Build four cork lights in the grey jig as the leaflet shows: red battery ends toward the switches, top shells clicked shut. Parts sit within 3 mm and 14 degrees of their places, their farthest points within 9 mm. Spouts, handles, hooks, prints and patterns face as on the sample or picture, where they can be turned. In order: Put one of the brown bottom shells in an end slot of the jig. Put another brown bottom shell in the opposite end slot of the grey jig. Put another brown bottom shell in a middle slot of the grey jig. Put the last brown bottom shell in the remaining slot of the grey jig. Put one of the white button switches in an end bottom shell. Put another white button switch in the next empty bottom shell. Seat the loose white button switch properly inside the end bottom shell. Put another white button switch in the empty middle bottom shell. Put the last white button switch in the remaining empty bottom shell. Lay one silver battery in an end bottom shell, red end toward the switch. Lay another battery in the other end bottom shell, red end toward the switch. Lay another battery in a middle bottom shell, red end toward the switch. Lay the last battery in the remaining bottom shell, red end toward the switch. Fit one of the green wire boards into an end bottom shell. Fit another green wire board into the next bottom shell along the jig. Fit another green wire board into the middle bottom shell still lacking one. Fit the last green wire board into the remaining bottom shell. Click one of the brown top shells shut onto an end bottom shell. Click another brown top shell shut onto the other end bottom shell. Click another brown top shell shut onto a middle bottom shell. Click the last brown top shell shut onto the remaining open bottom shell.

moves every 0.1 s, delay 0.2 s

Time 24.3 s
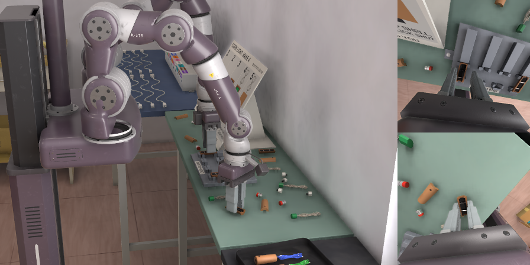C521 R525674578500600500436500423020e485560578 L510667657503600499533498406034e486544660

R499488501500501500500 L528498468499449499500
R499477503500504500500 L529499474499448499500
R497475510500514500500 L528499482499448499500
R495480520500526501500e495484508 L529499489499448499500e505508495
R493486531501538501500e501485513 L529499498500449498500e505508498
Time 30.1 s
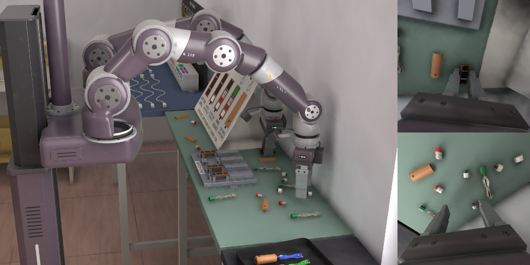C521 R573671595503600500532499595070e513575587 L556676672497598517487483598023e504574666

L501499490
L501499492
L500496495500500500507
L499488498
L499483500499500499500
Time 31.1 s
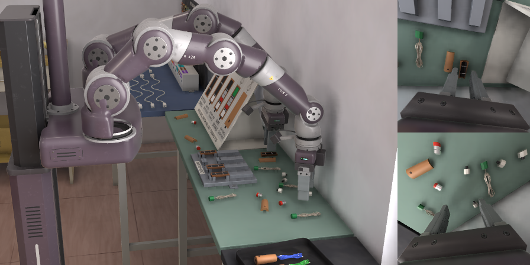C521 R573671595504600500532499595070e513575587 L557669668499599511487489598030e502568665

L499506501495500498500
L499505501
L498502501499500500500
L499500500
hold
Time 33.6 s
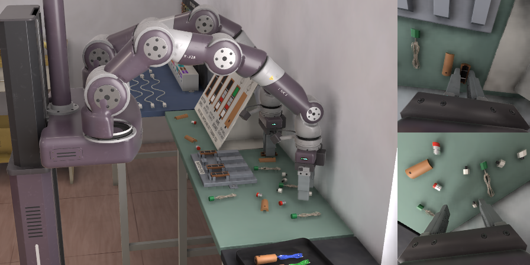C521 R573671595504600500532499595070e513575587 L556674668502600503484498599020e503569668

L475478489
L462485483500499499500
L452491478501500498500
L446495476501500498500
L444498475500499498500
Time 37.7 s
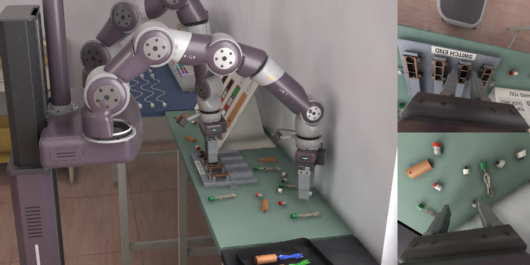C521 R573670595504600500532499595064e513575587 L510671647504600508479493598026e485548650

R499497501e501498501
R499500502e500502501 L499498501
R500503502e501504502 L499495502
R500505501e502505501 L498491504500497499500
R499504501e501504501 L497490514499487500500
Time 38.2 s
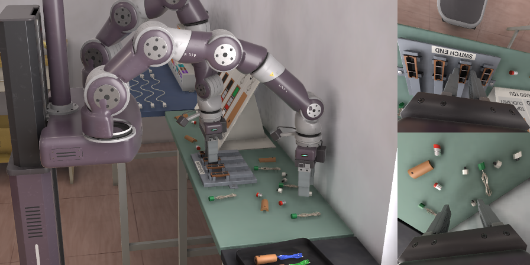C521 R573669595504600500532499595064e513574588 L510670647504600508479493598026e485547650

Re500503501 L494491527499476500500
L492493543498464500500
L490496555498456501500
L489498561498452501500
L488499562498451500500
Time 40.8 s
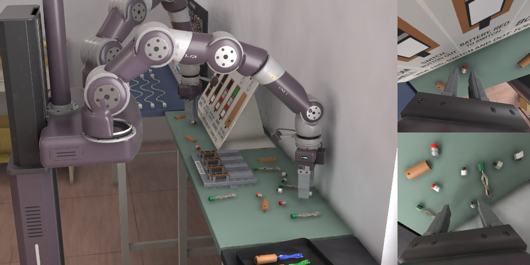C521 R573671596504600500532499595064e514575588 L494672742504600501459502409026e471552718

R500500498 L500498498
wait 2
L499499499
hold
R499499499500497499500
R501500499499490497500
R502502500499485496500
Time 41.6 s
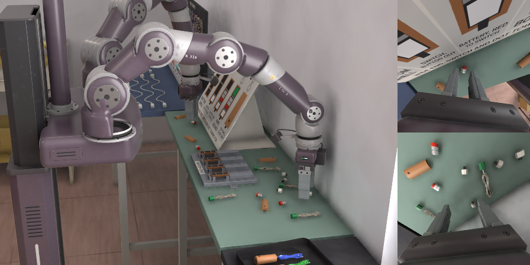C521 R573671596504600500532499595064e514575587 L494672741504600501459502409026e471551718

R502504500499482496500
R502505500499484496500
R501506499500489497500
R500505499
R499504499
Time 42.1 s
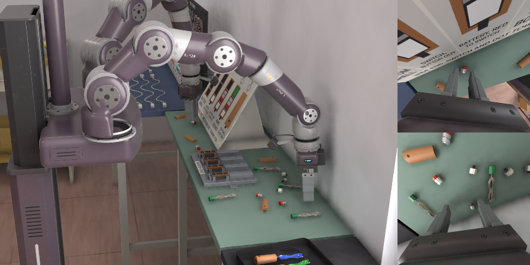C521 R575673596511599499506500600064e513575588 L494671741504600501459502409026e471551718

R500501500500500500460
R499500500500500500460
R499499499500500500463
hold
hold
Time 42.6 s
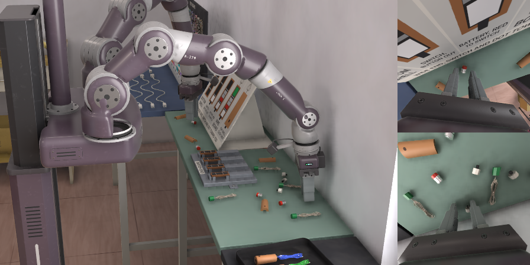C521 R575675596511599500503500600012e513576588 L494672741504600501459502409026e471551718

hold
R499492500
R499481500
R491475502500499500500
R479477507500497500500
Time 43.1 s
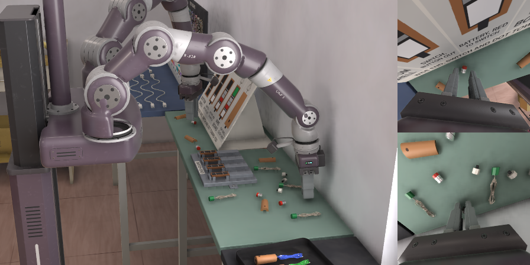C521 R575671596511599500503500600012e512573587 L494672741504600501459502409026e471551718

R465483513500496500500
R451489518500495501500
R441493521500494501500
R437497522500494501500
R437499522500494501500
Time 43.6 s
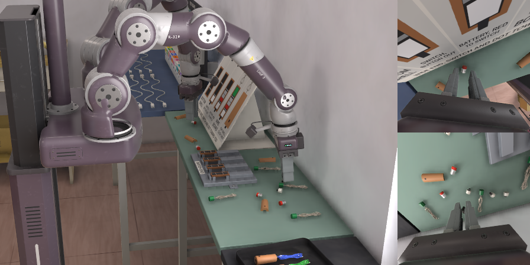C521 R555663603512599501496500600012e499558591 L494672741504600501459502409026e471551718

R438500522501494501500
R438501522501493502500
R438503522500494502500
R445506520500495501500
R457509515501496501500
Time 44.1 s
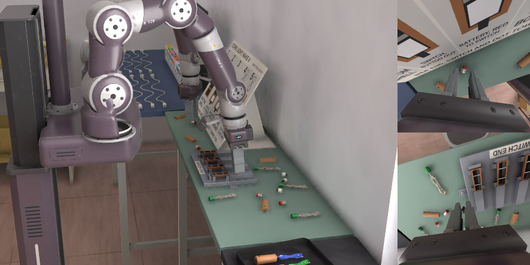C521 R523664615512599502485500599011e482548597 L494672741504600501459502409026e471552718

R471508509
R486506504
R495503501
hold
hold
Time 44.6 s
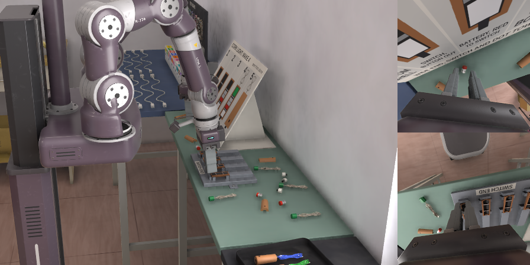C521 R510667620511599503481500598011e477549600 L494672741504600501459502409026e471552718

hold
R497501499
R496503498
R497504498
R498503499
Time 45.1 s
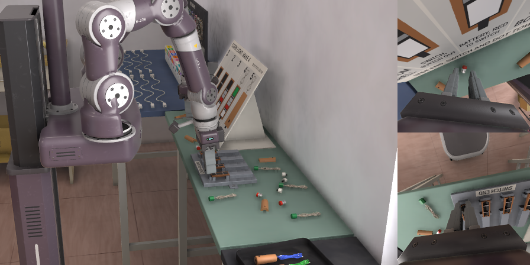C521 R509668620511599503481499598011e477549600 L494672741504600501459502409026e471552718

hold
hold
hold
R500502499
R500503499
R499503499
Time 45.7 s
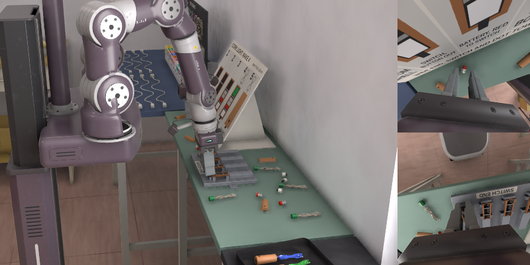C521 R509669620511599503481499598011e477550601 L494672741504600501459502409026e471552718

R499504499
R499501499
R499499499500500500506
R499498499
hold
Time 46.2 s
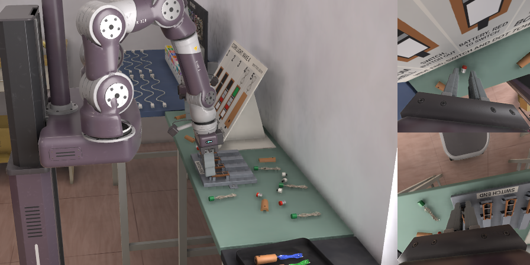C521 R509669620511599503481499598018e477550601 L494672741504600501459502409026e471552718

hold
R499498499
R500493499
R503488498500502501508
R512487495500506501500
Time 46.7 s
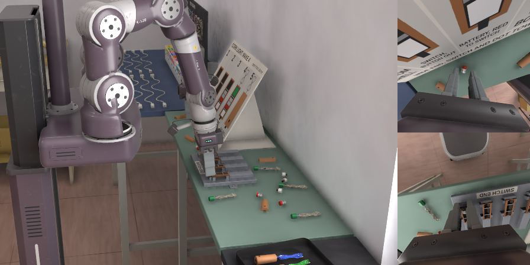C521 R509668620511599503481499598017e477549600 L494672741504600501459502409026e471552718

R524490491500511502500
R540493487500516502500
R551496483500520503500
R556498481500522503500
R558500481500522503500
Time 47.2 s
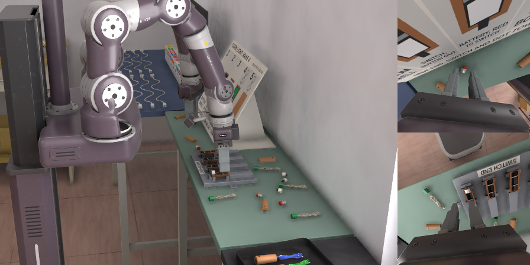C521 R525663615507600501504499600025e485549597 L494672741504600501459502409026e471552718

R558504481500521503500
R555508481500520502500
R545514484500515501500
R533517489500509501500
R518514494500504500500
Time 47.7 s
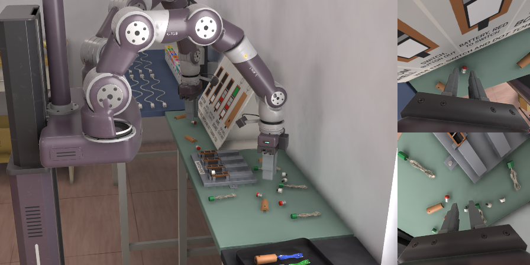C521 R554667606501600500539500592025e504562593 L494672741504600501459503409026e471551718

R506508497
hold
hold
hold
hold
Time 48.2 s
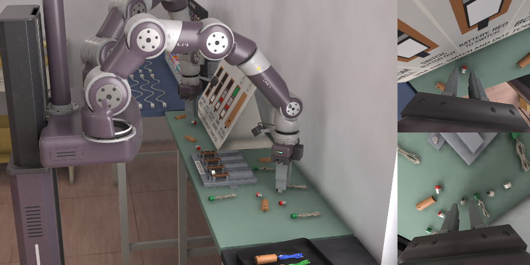C521 R559671605500600500542500591025e508568592 L494671741504600501459502409026e471551718

R500503499
R499506499500501500500
R499507499
R499506499
R500504499
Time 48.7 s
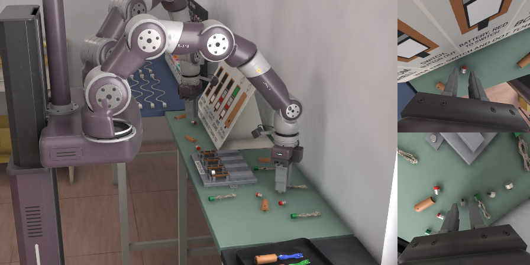C521 R559673605500600500543500590025e508569593 L494672741504600501459502409026e471551718

R500502499501500499484
hold
R499500500500500500500
hold
hold
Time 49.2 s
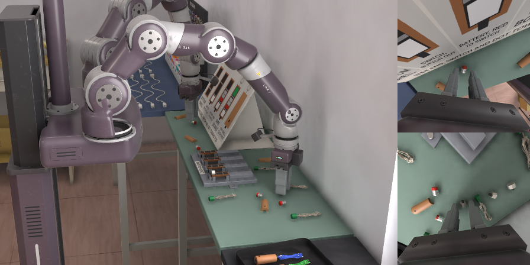C521 R559675605501600501543499590025e509570592 L494671741504600501459502409026e471551718

hold
R499499499
hold
R499497499500500500497
R499487499
R497476501500498500500
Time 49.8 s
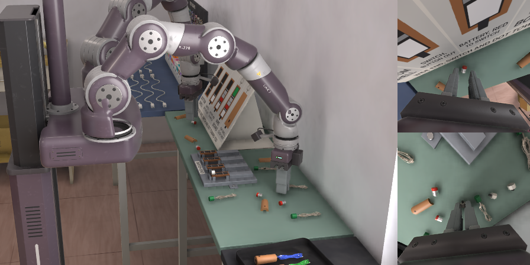C521 R559674605501600500543499590011e509570593 L494672741504600501459502409026e471551718

R486475507500494500500
R474480514500489500500
R461486523500484500500
R450491530500480501500
R443495533500478501500
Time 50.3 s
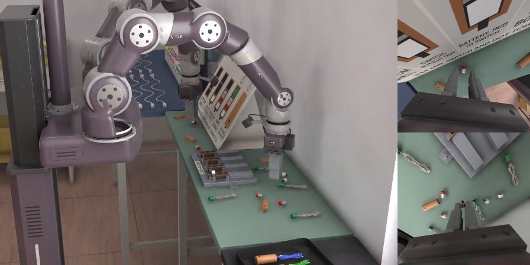C521 R549664611501600500529499596011e500559595 L494671741504600501459502409026e471551718

R442499534501477501500
R443502534501478501500e470491518
R445504532500480501500e472495517
R454507526500485501500e479498515
R466508519501490501500e487501513
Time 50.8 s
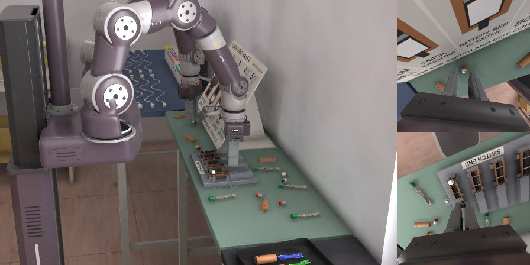C521 R519664629501600500490500600011e484552605 L494672741504600501459502409026e471552718

R481507510e494503507
R493504503 Le501499502
R498501500
hold
hold
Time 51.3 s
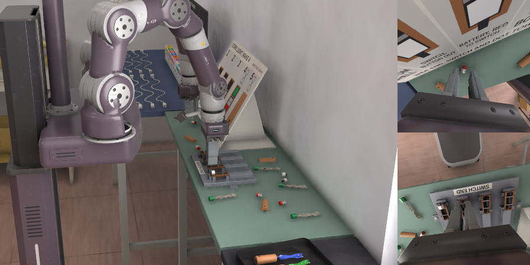C521 R510667634501600501481499598011e481552609 L494671741504600501459502409026e471551718

hold
R499501499500500499500
R498503499
R498504499
R499503498
hold
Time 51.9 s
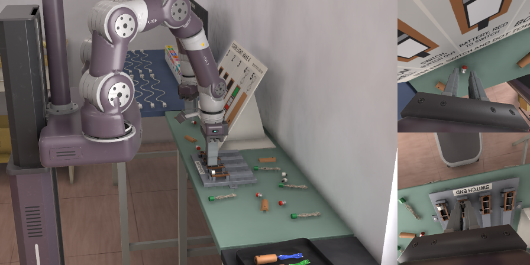C521 R510668634501600501481500598011e481553609 L494672741504600501459502409026e471551718

R499500499
hold
hold
R499503499
R499505499
R499506499
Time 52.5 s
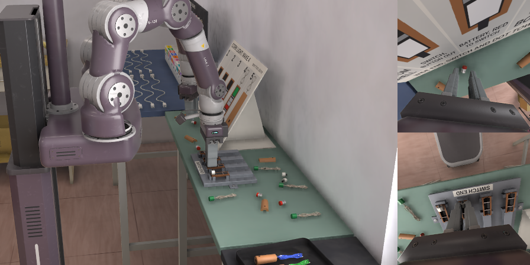C521 R510669634501600501481499598011e481553609 L494672741504600501459502409026e471551718

hold
R499502499
R499499499500499500506
hold
R499498499
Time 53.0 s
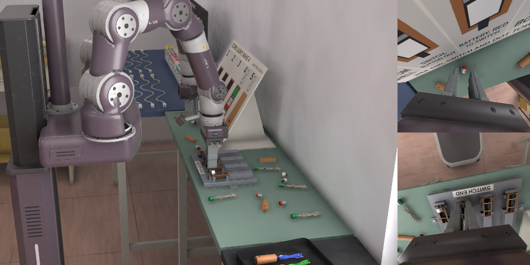C521 R510670634501600501481500598017e482553610 L494672741504600501459502409026e471552718

R499493499
R500489498500500500504
R500489495
R501492491
R503495484e499496488
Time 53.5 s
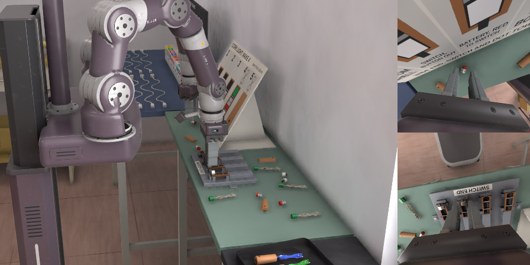C521 R510666634501600500481500598021e480551608 L494672741504600501459502409026e471551718

R504498476e501498486
R504500474500501500500e503498486
R504501477e504498489
R502501484e503500493
R501500492e502500496
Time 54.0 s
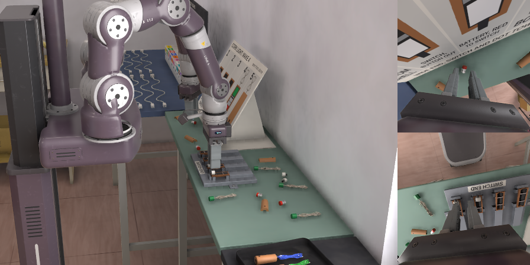C521 R512665623501600501481499598021e481549602 L494671741504600501459502409026e471552718

R500500497e501501499
Re501501500
hold
R500499499
hold
hold
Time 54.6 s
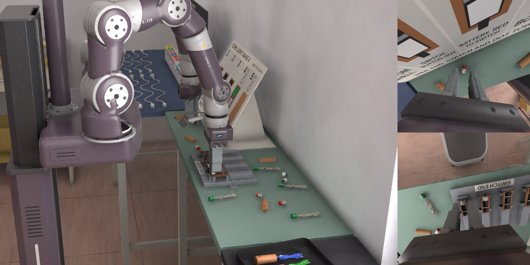C521 R513666621501600500481500598021e481549601 L494672741504600501459502409026e471552718

R499502499
R499504499
R499505499
R499504499
R499503499
hold
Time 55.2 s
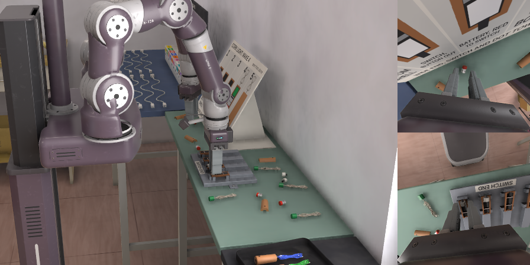C521 R513668621501600500481500598021e482551601 L494672741504600501459502409026e471552718

hold
R500499499500500500488
hold
hold
hold
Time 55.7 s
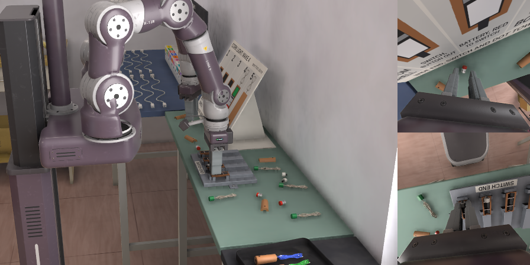C521 R513668621501600500481500598012e483551602 L494672741504600501459502409026e471552718

hold
R500498499500500500497
R501497499500500500506
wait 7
R499500499
R499500499501500499500
R499501499
R499502499
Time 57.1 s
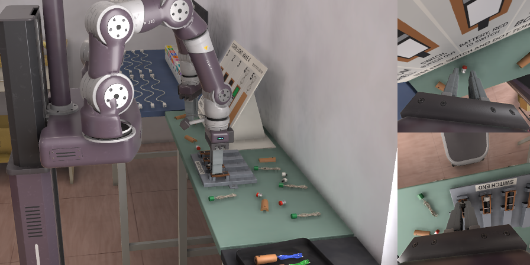C521 R513668621501600500481500598011e482551601 L494672741504600501459502409026e471552718

hold
R500501499
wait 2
R500499499
R500498499
hold
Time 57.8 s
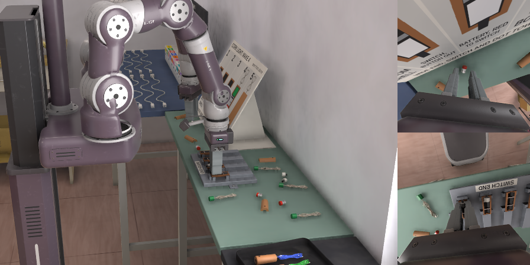C521 R513668621501600501481499598011e483551601 L494672741504600501459502409026e471552718

R499498499500500499500
R499500499
R500502500
R500502500
hold
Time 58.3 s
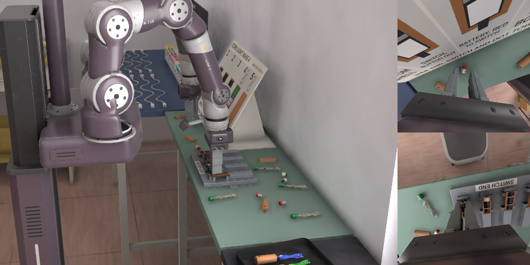C521 R513668621502600501481500598011e482551602 L494671741504600501459502409026e471552718

hold
R499499499
R499497499
hold
R499498499501500499500
R499501499
R499502499
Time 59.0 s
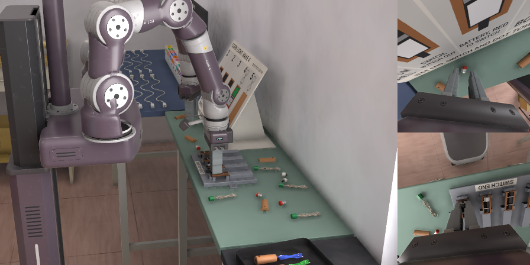C521 R513668621502600501481500598011e482551601 L494672741504600501459502409026e471552718

R499502499
hold
hold
R499503499
R500505499
R500506499
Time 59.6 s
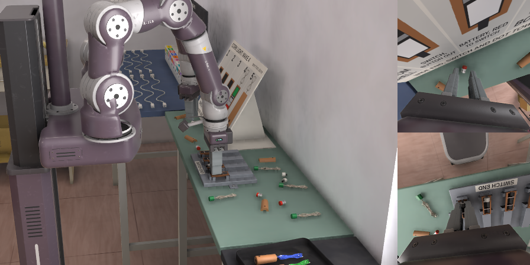C521 R513669621503600501481499598011e482551601 L494672741504600501459502409026e471552718

R499505499
R499504499
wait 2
R499502499
R499499499500500500510
R499499499500500500506
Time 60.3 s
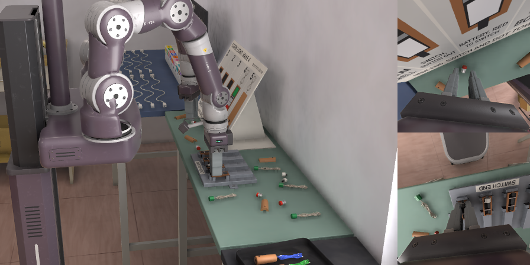C521 R513670621503600501481499598011e483552602 L494672741504600501459502409026e471552718

hold
hold
R499497499
R500492499
R503487499500499500508
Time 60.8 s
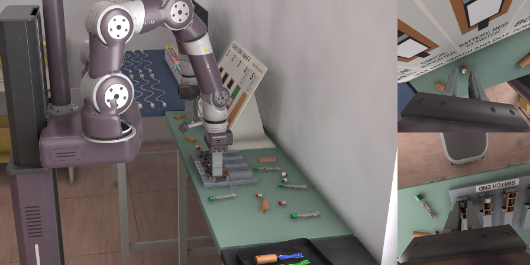C521 R513669621503600501481499598017e482552602 L494671741504600501459502409026e471552718

R513487499500495500500
R525489500500490500500
R540493500500486501500
R551496501500483501500
R557498501500481500500
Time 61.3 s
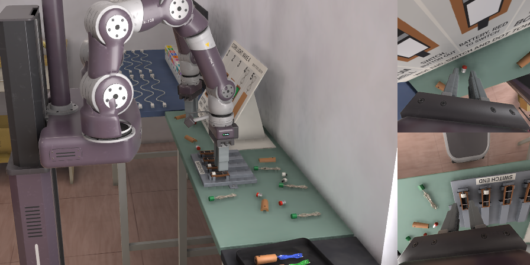C521 R521664621503600501471499596025e486551600 L494671741504600501459502409026e471552718

R558500501499481500500
R558504501499482500500
R556509500499483499500
R545514500500487499500
R533517500500492499500
